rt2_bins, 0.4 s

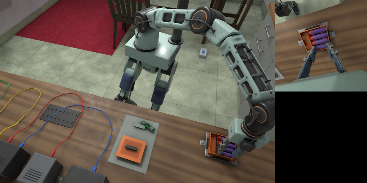R 413 553 900, 1 1 -100, -20 98 1, 42. Base. Camera 807 365 1582, -55 -30 -78, -48 88 1

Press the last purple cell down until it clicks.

0 128 128 128 128 128 128 178 128 128 128
